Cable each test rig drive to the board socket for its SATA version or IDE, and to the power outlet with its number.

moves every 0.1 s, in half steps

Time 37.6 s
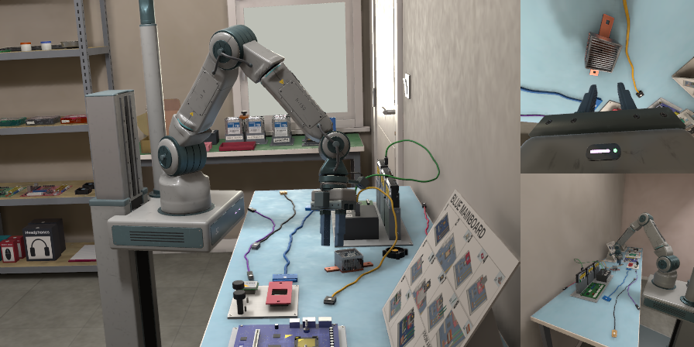C512 R534628614489594467562480424038e483512660

R479506388481458541500
R479502386477460540500
R481500386473462538500
R487504395473466534500e532542481
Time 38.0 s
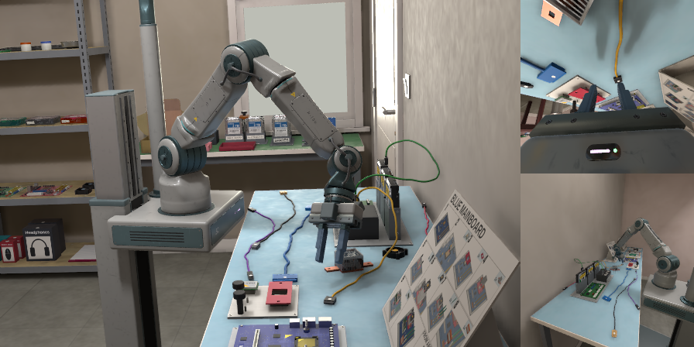C512 R529629589476582448585492448038e490521655

R491510409474470528500e530542482
R495522435480478518500
R499532462487486509500
R499526482494494503500
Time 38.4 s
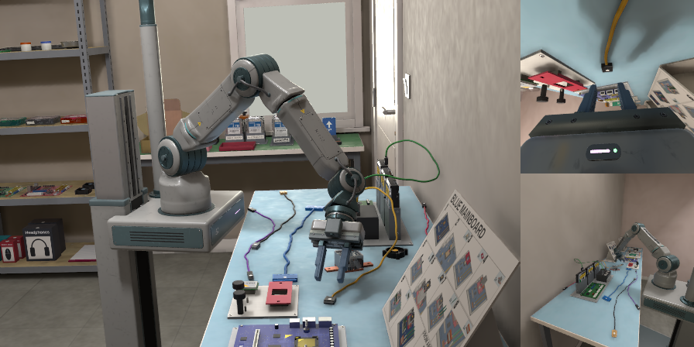C512 R528633574474569433593500464038e495529651

R500512494
R502502502498500500500
R500500502
hold
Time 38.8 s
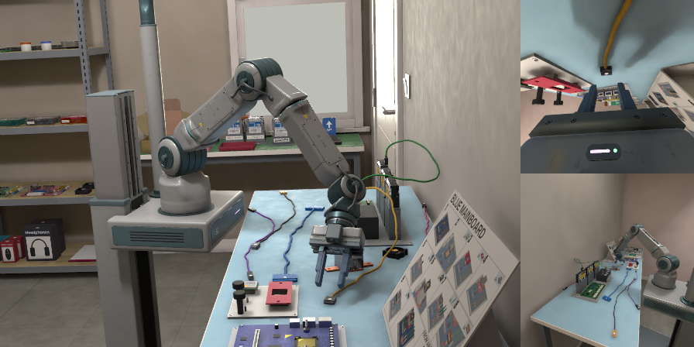C512 R528635573474568432593500464038e496531651

R500500500
hold
hold
R502512502
R502526502
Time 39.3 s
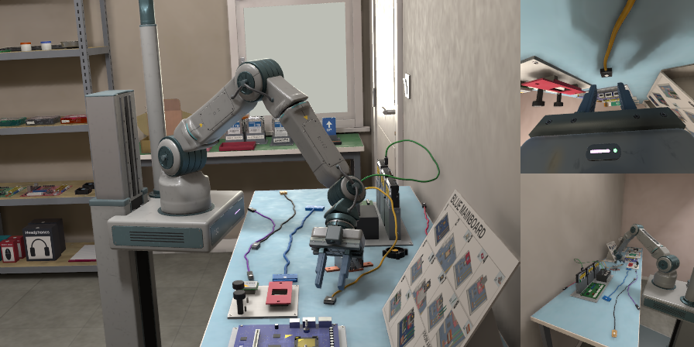C512 R528637573474568432593500464038e497531651

R502530502500498500500
R502528502
R500522502
R500514500
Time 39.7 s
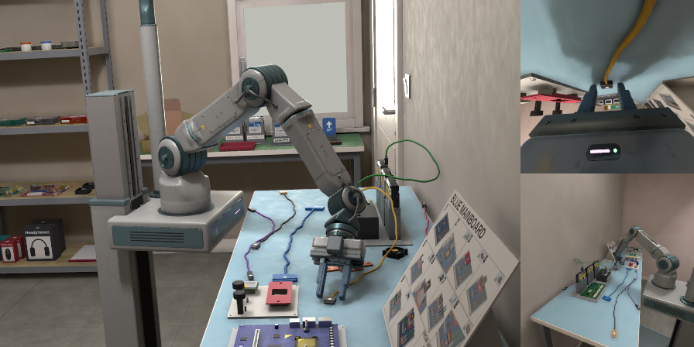C512 R528642574474568431594500465038e499535650

R500508500
hold
hold
R500500500500500500462
hold
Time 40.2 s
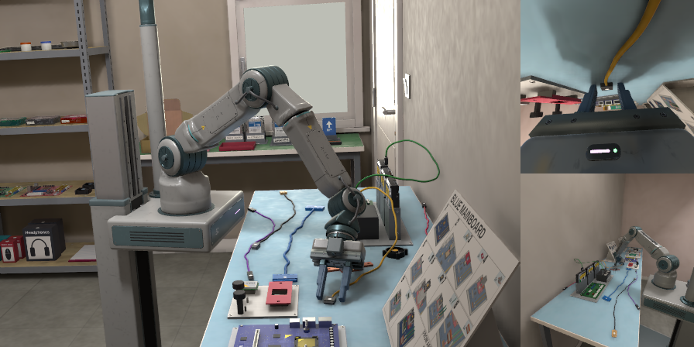C512 R528643574474568431594500465033e499535650

hold
hold
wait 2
R501480508502502498500
R506458521506506499500
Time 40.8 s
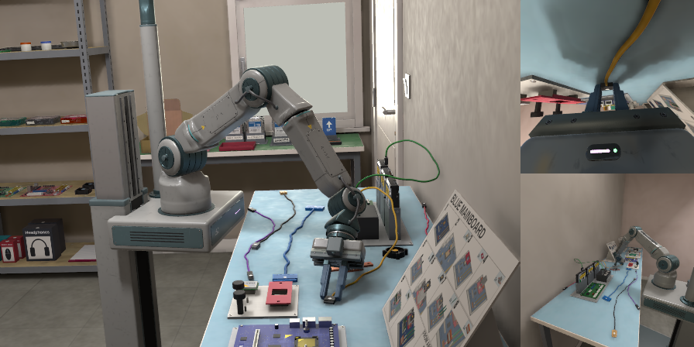C512 R529641574474568432594500465021e499534650

R514448545512512495500
R523448566517518491500
R531452591523524490500
R537454607527528486500
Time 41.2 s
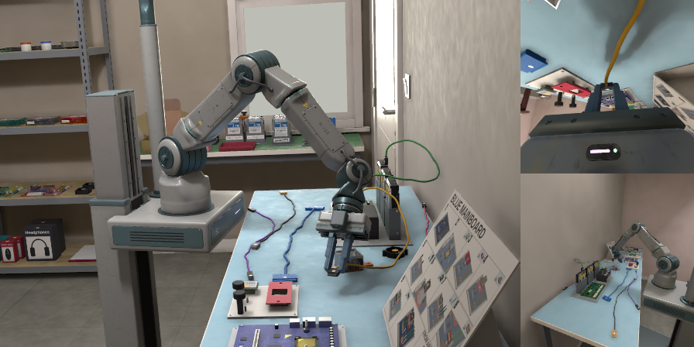C512 R533630588471577444588500453021e495525655

R540458618530528482500e477466514
R542462620530530480500
R540462620530530478500
R542462622530530476500
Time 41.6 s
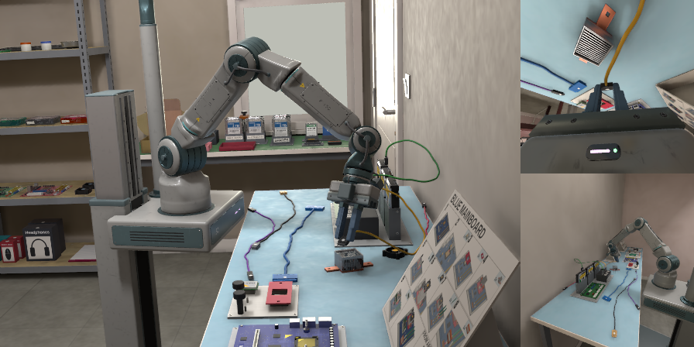C512 R542621613473591468576500435021e490518659

R542458622530530474500
R540456620528530472500
R538454620529530468500
R536450621527530466500
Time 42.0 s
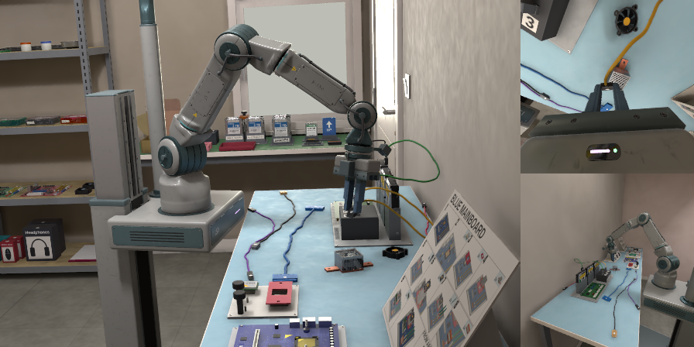C512 R550612639488599492560501420021e483510665

R532444617527532464500
R528440617525532460500
R523440612524532456500
R521440608522530454500
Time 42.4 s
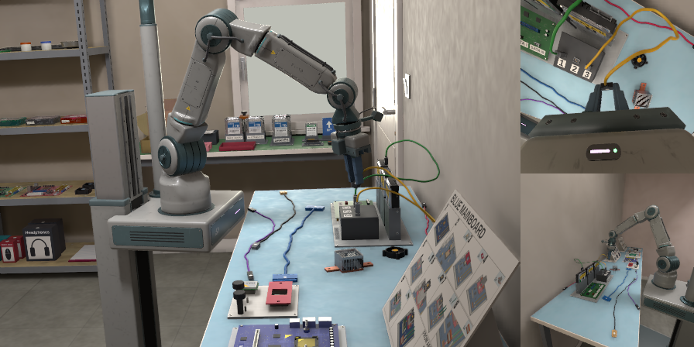C512 R556601661513599508543502410021e470499675

R522448594518530451500
R526458576516530451500
R545478542510532451500
R566496505506536456500
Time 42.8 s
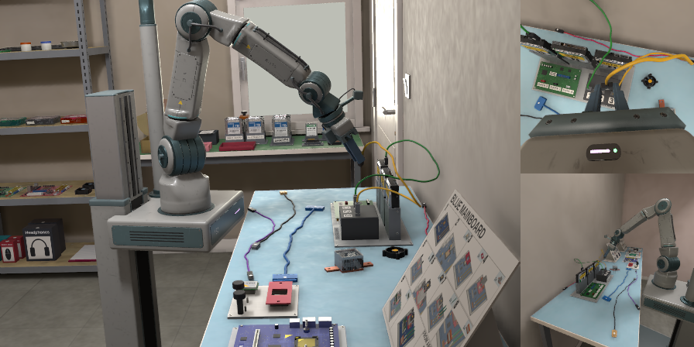C512 R562591680553584511519501402021e459493685

R576510478503534468500
R575518464500532480500
R567524467497524490500
R552528476496516496500
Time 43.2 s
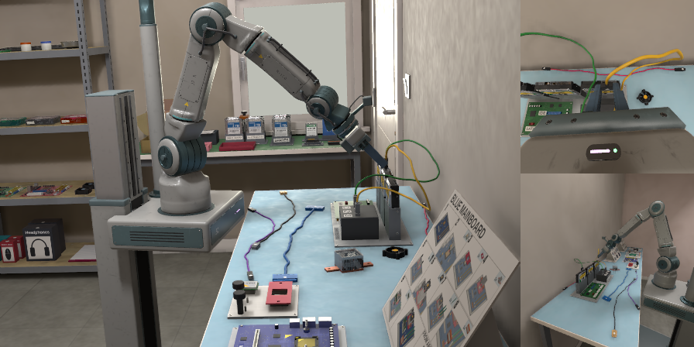C512 R578594675567574498497500400021e469496684

R533524485498510498500
R515514493
R504506498
hold
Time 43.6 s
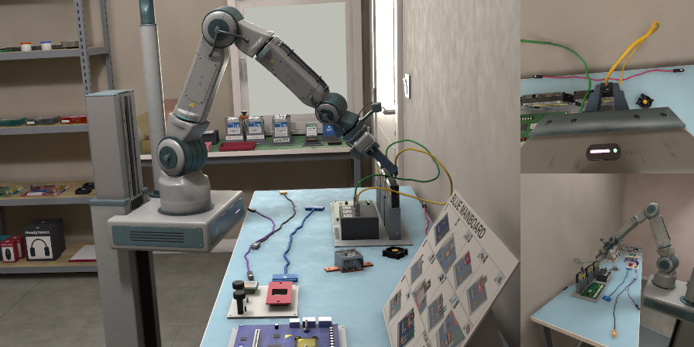C512 R582598673568573494492500400021e475498684

hold
hold
hold
hold
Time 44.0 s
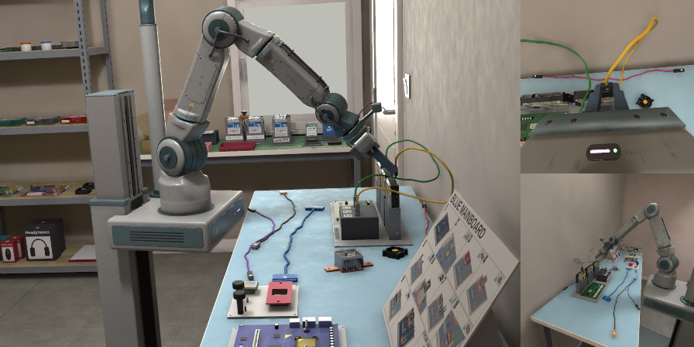C512 R582598673568573494492500400021e475498684

hold
hold
hold
R500508500
R502514500
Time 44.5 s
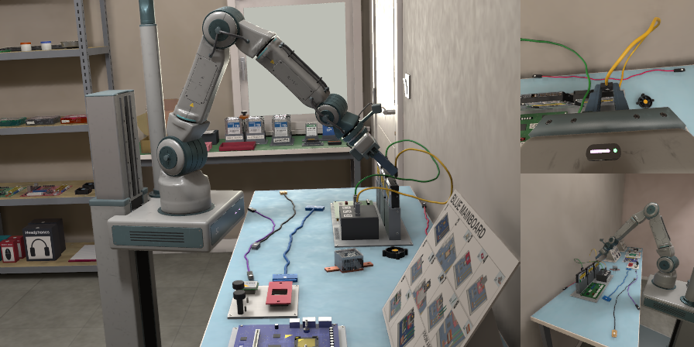C512 R582599673568573495492500400021e476499684

R502518500
R500516500
R498512500500500502500
R500510498
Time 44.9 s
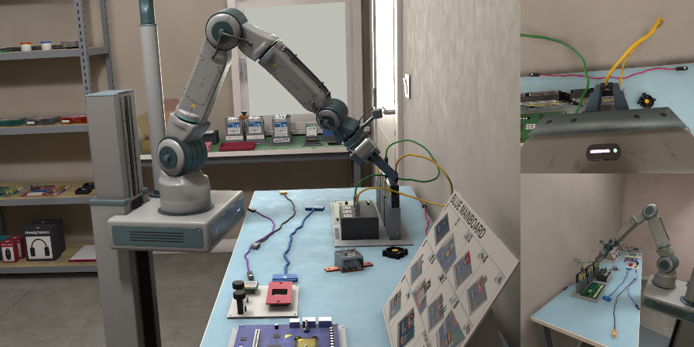C512 R583602673567574494492500400021e478500683

R500510500
R498512500
R498514500
R498520500
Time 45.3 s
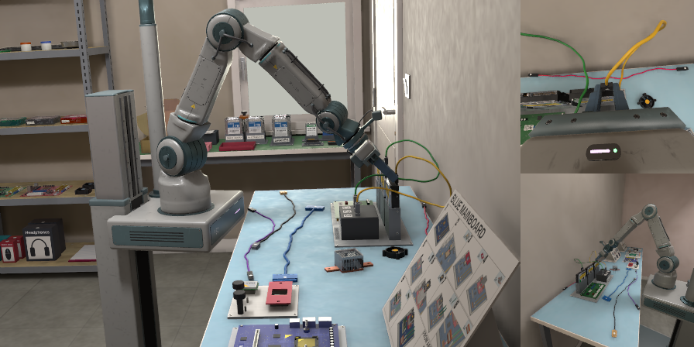C512 R583603673568573494492499400021e478500682

R498526500
R498528500
R498528500
hold
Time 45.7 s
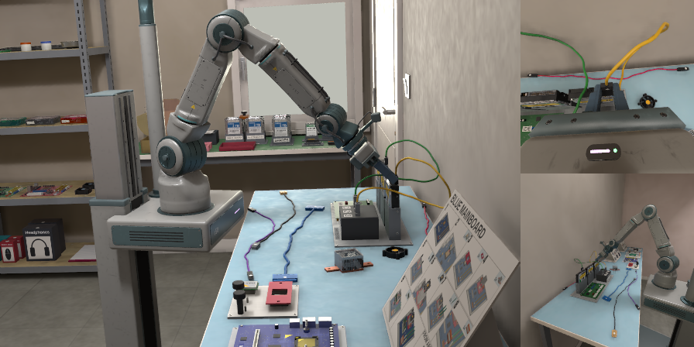C512 R583604673570572494492499400021e479501681

hold
hold
R498518500
R498510500
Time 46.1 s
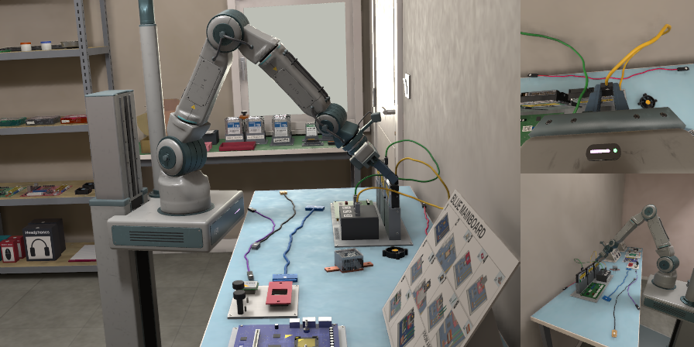C512 R583604673569572494492499400021e479501681

R498504500
R498498500
R498496500
hold
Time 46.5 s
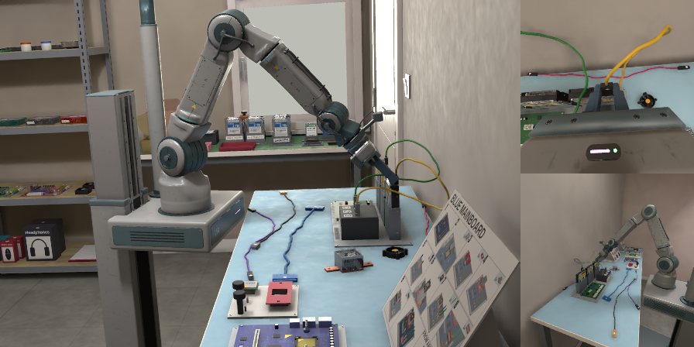C512 R583604673567574495492500400021e479501682

hold
R498500500
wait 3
R498500500500500500510
R498500500500500500508
hold
hold
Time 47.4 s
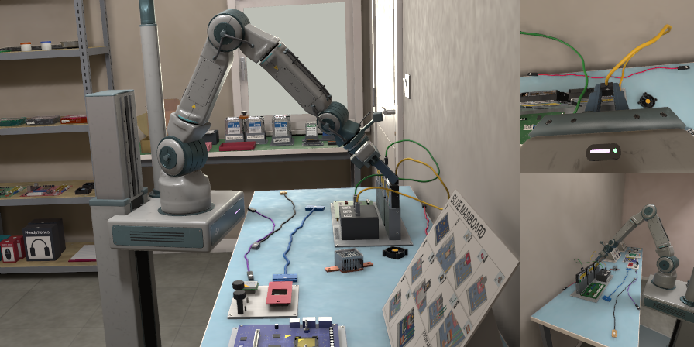C512 R583604673568573494492500400021e479501682

hold
hold
R494494500
R474482500500498504500
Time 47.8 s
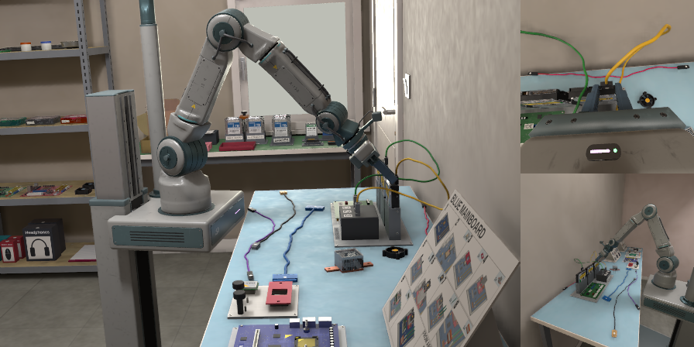C512 R581603673567574495492500400029e478500682

R452468496499492510500
R435460489498482520500
R430460478498474530500
R435464464495464540500
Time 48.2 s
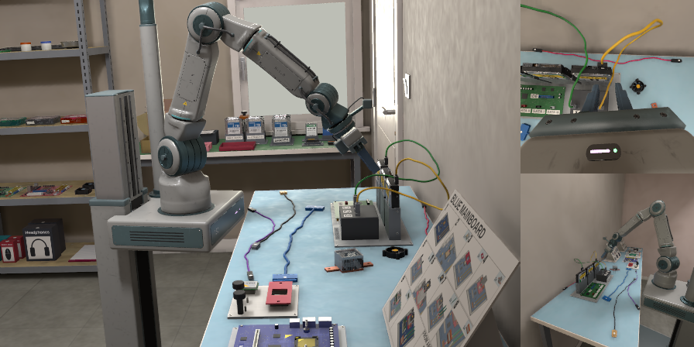C512 R568595670554584502508498400029e467495684

R446468451492458544500
R461474437491456541500
R478486426487454537500
R497502417483452535500
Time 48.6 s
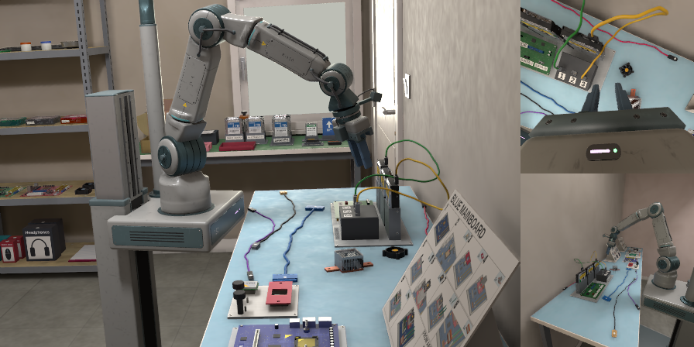C512 R561590656526596508542496409029e468497679

R513518413481452533500
R526534410479452530500
R535546413478452528500
R541554415474452526500
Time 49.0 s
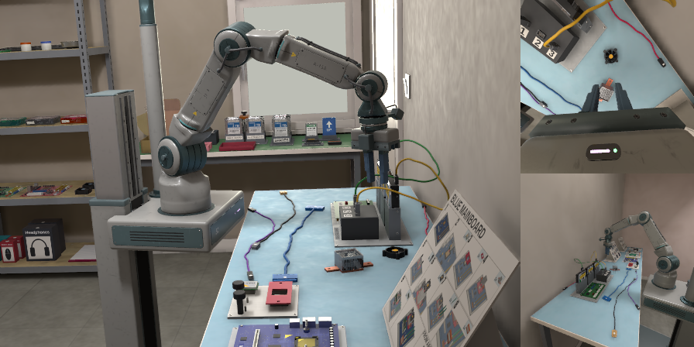C512 R567598636502600497572496431029e484509667

R547560418472452522534
R551562420470452520500
R557562420466452519500
R561564423464452517500
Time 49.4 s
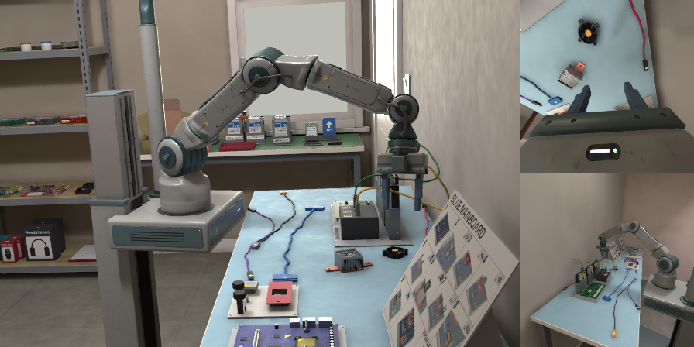C512 R578611619492596474593497462063e501526662

R564564425465452513500
R566562427463452509500
R566560431463454507500
R561560443466460503500
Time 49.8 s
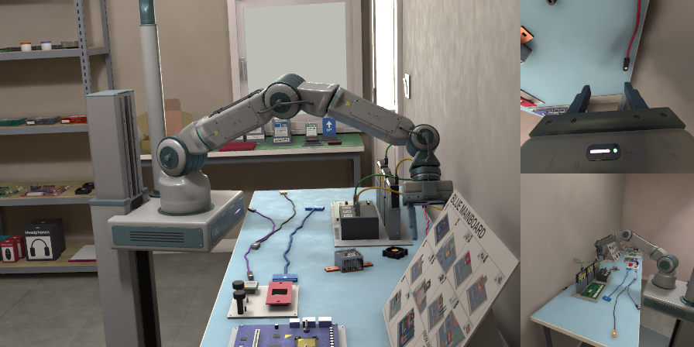C512 R591625603498585448600500496063e514543662

R552558454472468502500
R534552473482480501500
R519540488490488497500
R508522495
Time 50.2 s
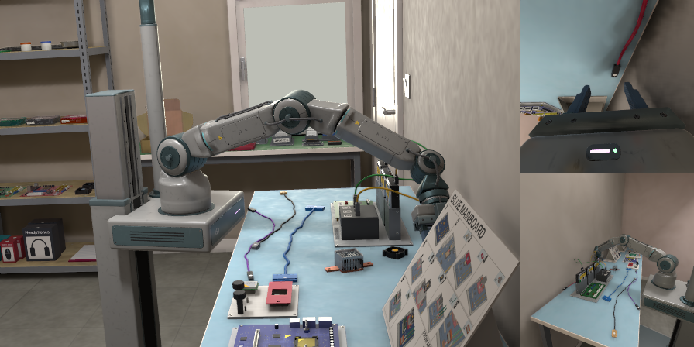C512 R598635598505579438600500509063e519553663

R502508500
hold
hold
R500500500
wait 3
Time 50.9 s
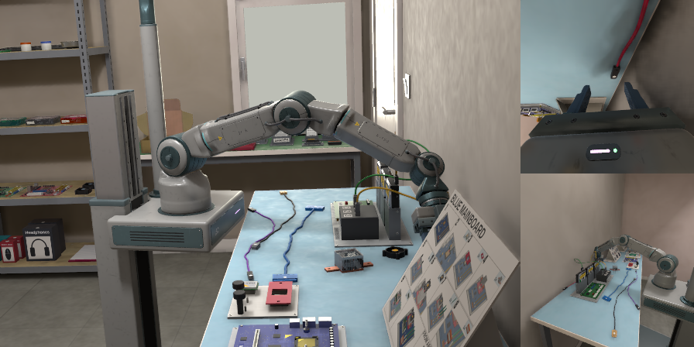C512 R598635598506579438600500509063e519554663

R500514500
R502526502
R502530502
R502526500
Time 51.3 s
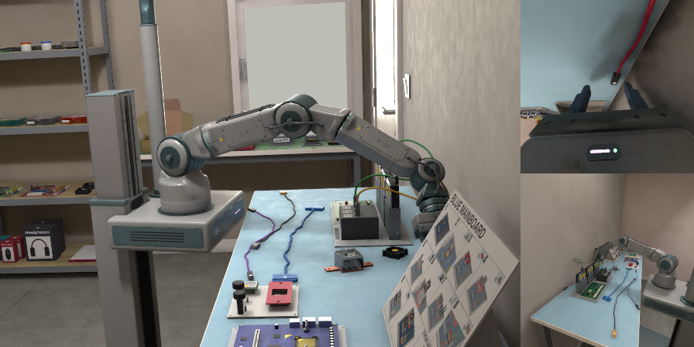C512 R598640598506579439600500509063e520556663

R500522500
R500516500
hold
hold
